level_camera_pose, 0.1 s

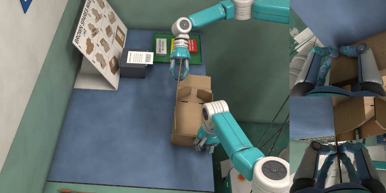R 138 927 863, -6 55 -83, 60 -65 -47, 3, tips 0 -8 116, 8 0 117, 0 9 117, -9 0 118. L 229 1020 607, 1 100 0, -99 1 -16, 19, tips 0 14 119, 5 0 116, 0 -18 120, -13 0 119. Base. Camera 1821, 0 77 64, 100 0 0
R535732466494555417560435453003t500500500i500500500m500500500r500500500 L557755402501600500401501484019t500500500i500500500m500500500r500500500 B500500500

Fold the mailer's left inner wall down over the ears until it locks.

R535732465494555417560435453000t500511492i479500483m500478483r524500482 L557756402501600500401501484004t500498499i499500499m500510495r508500496
